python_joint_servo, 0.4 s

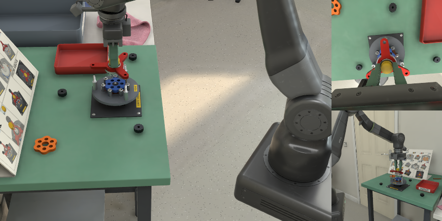R joints -14 34 79 0 67 -21, 573 64 985, 0 0 -100, 59 -81 0, 27. Torso joints 432. Base. Camera -81 912 1705, 38 -66 -64, -85 -52 3
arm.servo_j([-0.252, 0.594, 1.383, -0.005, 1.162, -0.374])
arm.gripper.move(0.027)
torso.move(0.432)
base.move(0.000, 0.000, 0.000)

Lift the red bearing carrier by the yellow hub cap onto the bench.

arm.servo_j([-0.388, 0.489, 1.481, -0.007, 1.176, -0.558])
arm.gripper.move(0.022)
